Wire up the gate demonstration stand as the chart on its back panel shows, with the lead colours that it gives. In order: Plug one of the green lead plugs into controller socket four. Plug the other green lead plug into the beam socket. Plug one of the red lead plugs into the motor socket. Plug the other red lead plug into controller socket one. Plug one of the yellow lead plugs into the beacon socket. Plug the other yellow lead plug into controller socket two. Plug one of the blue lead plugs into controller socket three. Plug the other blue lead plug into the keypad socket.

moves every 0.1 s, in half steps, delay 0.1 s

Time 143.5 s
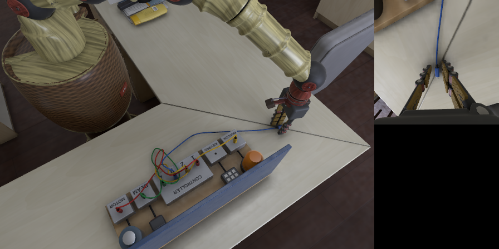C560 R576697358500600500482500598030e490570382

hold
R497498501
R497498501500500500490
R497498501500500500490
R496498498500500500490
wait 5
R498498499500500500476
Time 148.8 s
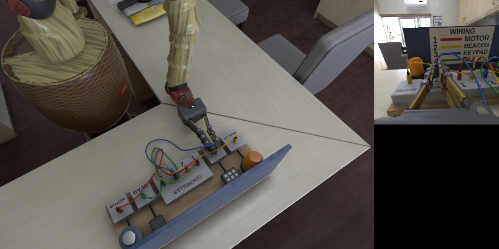C560 R512678331546500411411500454011e486574392

R501508498
R498508499
R496508500
R498508499
R498510499
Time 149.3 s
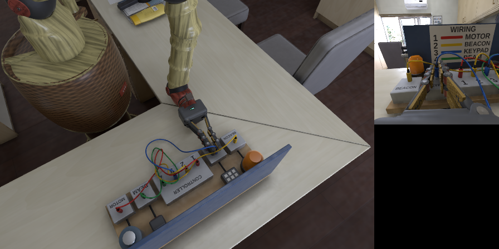C560 R513680331546500411411500454011e487576392

R498510499
R499512497
R499514497
R499516497
R499514497
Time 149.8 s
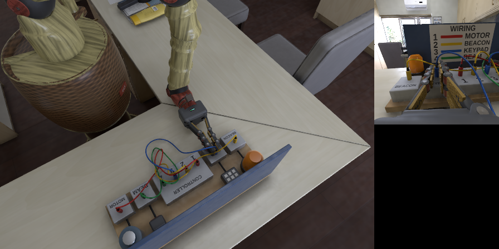C560 R513682331545499411411500455011e487579392

R498510499
R496506498
R496502498
R496498498
hold
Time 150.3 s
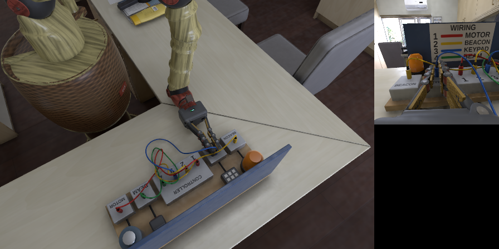C560 R513682331546499411411500454011e487579392

Re509498495
hold
hold
R498496499500500500500
hold
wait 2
